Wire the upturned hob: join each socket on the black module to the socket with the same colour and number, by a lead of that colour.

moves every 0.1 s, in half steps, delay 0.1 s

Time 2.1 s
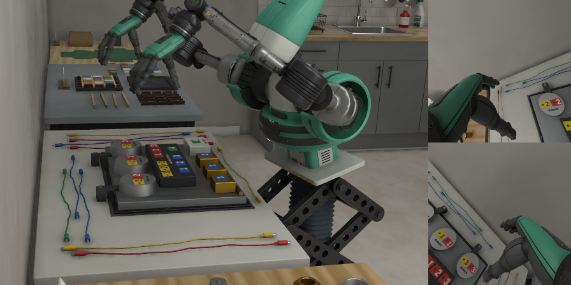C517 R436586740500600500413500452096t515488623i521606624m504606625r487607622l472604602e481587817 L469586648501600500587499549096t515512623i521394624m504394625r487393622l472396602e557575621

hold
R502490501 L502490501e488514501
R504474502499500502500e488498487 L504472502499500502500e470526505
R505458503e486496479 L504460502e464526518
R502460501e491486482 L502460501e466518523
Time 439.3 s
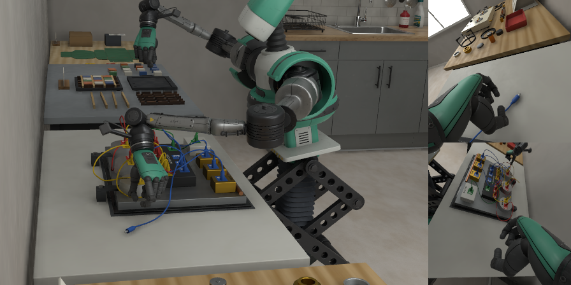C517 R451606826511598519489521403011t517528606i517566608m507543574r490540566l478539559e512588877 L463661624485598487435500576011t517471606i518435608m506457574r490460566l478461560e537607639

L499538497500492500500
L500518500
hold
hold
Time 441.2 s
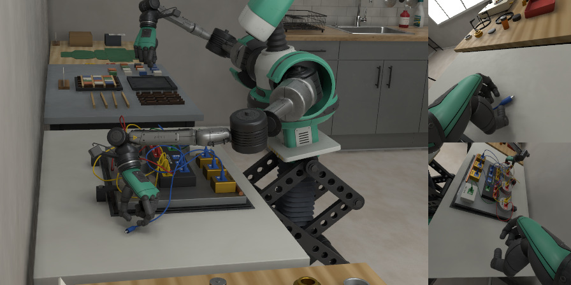C517 R452606826511598519489521403011t517528606i517566608m507543574r490540566l478539559e512588877 L461668619488598483417500556011t517471606i518435608m506457574r490460566l478461560e528611645

L496504494500490500500
L499508497
L500510500
L501510498
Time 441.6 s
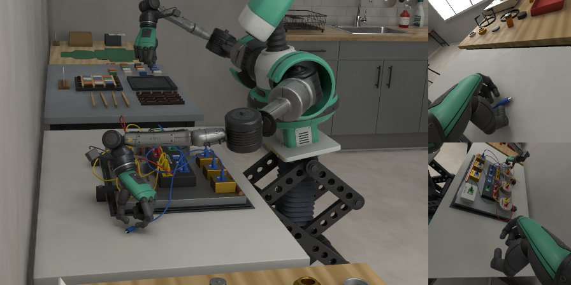C517 R451606827511598519489521403011t517528606i517566608m507543574r490540566l478539559e512588877 L460670618489598483414499552011t517471606i518435608m506457574r490460566l478461560e526611647

L500510500
L500510500
L500510500
L500510500e497496501
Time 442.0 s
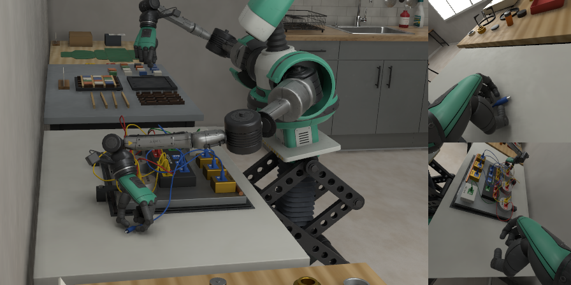C517 R452606826511598519489521403011t517528606i517566608m507543574r490540566l478539559e512588877 L460672618489598483414500552011t517471606i518435608m506457574r490460566l478461560e526612647

L500510500
L500498500
hold
L500500500
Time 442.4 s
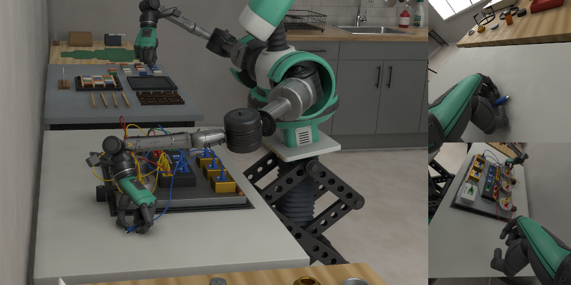C517 R452606827511598519489520403011t517528606i517566608m507543574r490540566l478539559e512588877 L460672618489598483415500552011t517471606i518435608m506457574r490460566l478461560e526611647

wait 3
Li499499500
L500502500t500498500i500502500
Lt500495500i500505500
hold
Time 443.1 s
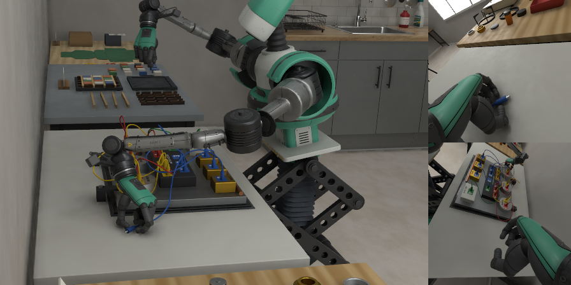C517 R452606827511598519489520403011t517528606i517566608m507543574r490540566l478539559e512588877 L460673618489598483414500552009t517470606i518436608m506457574r490460566l478461560e526611647

Li500505500
Li500505500
Lt500499500
Lt500498500i500505500
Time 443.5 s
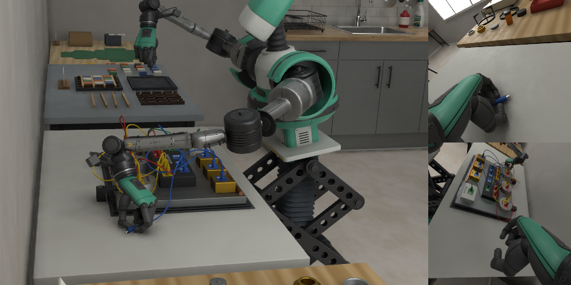C517 R452606827511598519489520403011t517528606i517566608m507543574r490540566l478539559e512588877 L460673618489598483415500552002t517466606i518441608m506457574r490460566l478461560e526611647

Lt500497500i500500501
Lt500499499i500502499
Lt501496497i501505497m500500498r500499498l500500497
Lt501494496i502508495m501500497r500500497l501500497
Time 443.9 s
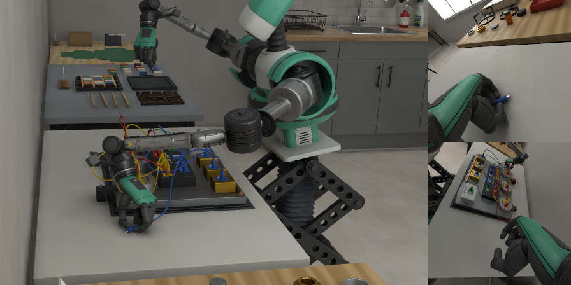C517 R452606827511598519489520403011t517528606i517566608m507543574r490540566l478539559e512588877 L460673618489598483415500552001t517465606i518442607m506457573r490460565l478461559e526611647

hold
Lt500493497i501507497m500500497r500500497l501499497
Lt500496499i500505499m500500497r500500497
Lt500498500i500503500m500500497
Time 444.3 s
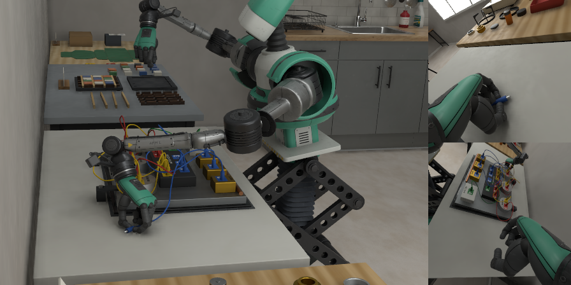C517 R452606827511598519489521403011t517528606i517566608m507543574r490540566l478539559e512588877 L460673618489598483415500552000t517465605i519443607m506457569r490460561l479460555e526611647

L500498500t501497499m500500497r500500497l500500498
L494490504t501495498i501504498m500500497l500500498
L485478508500502500500t501496498m500500497r500499497
L462472517500518500500t500497499i500503498m500499498l500499498
